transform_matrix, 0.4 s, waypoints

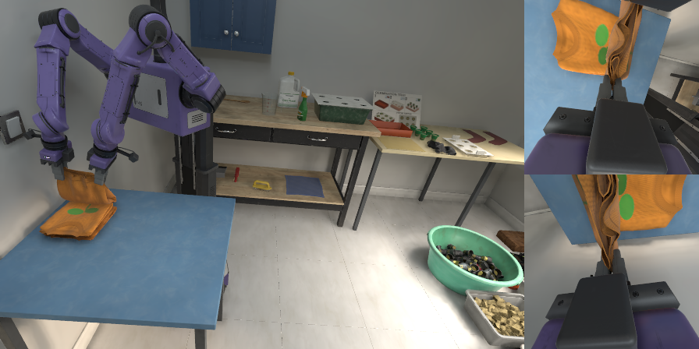R 456 -90 968, -1 -21 -98, 85 52 -12, 9. L 392 32 966, 8 -35 -93, -85 -52 12, 7. Base. Camera 848 910 1507, -77 -41 -49, -51 85 9
right matrix: -0.531 0.847 -0.012 0.456 0.829 0.517 -0.212 -0.090 -0.173 -0.122 -0.977 0.968; gripper: 0.009
left matrix: 0.526 -0.846 0.083 0.392 -0.780 -0.519 -0.351 0.032 0.340 0.120 -0.933 0.966; gripper: 0.007
base: 0.000 0.000 0.000

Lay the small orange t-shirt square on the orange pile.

right matrix: -0.544 0.832 -0.111 0.510 0.821 0.500 -0.275 -0.056 -0.173 -0.241 -0.955 0.905; gripper: 0.007
left matrix: 0.560 -0.828 -0.019 0.447 -0.761 -0.505 -0.408 0.067 0.328 0.243 -0.913 0.905; gripper: 0.006
